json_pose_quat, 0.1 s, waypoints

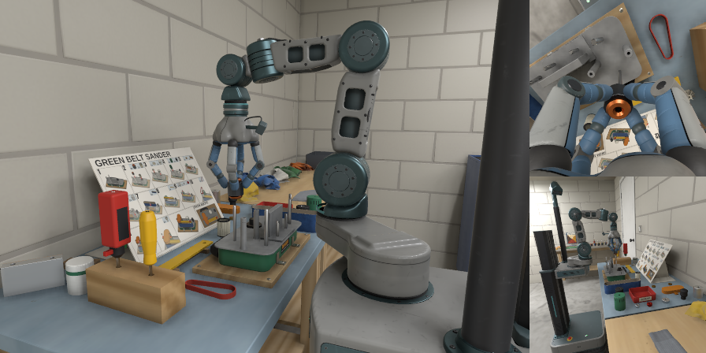R 419 -127 216, 0 -1 -100, 96 27 0, 30, tips 0 -22 156, 24 0 157, 0 27 157, -26 0 157. Base. Camera 61 627 370, 35 -92 -17, -94 -35 1
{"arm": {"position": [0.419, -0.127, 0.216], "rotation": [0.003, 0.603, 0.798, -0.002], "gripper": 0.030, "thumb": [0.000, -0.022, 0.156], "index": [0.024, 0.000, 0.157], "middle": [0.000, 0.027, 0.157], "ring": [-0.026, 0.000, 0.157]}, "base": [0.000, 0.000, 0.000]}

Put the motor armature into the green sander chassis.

{"arm": {"position": [0.418, -0.122, 0.212], "rotation": [-0.001, 0.605, 0.797, -0.001], "gripper": 0.016, "thumb": [0.000, 0.003, 0.141], "index": [-0.017, 0.002, 0.127], "middle": [-0.001, -0.017, 0.127], "ring": [0.018, 0.002, 0.126]}}
